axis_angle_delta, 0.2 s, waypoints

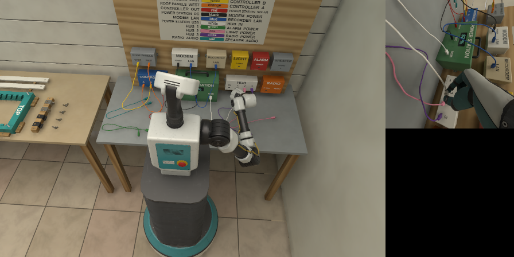R 526 -342 960, 64 -37 -67, 46 89 -6, 0, tips 15 36 124, 16 59 126, 7 45 63, -10 43 56, -22 42 51. Base. Camera -650 -105 2168, 60 3 -80, 6 -100 1

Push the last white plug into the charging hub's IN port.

position: 2.8 3.2 -1.6; rotation: 0.25 -0.10 0.96 16.3; gripper: 0.0; thumb: 0.3 1.9 -0.7; index: 0.3 -2.0 -0.7; middle: 0.0 0.0 0.1; ring: -0.1 0.0 0.0; little: 0.0 -0.1 0.0
base: 0.0 0.0 0.0
